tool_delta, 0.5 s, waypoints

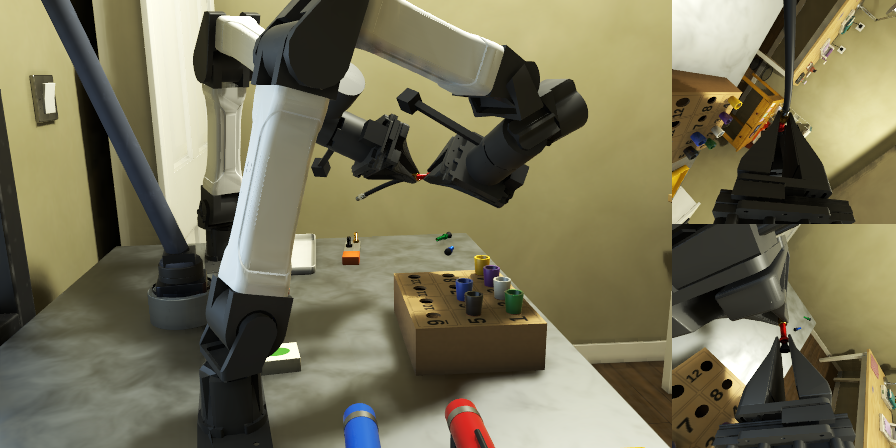R 134 145 881, -23 48 85, 42 -74 53, 12. L 106 150 911, 88 45 16, 34 -83 43, 11. Camera 340, -1 24 97, 100 3 0

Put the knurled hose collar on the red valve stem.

R500500500500500500490 L499499499472503513497
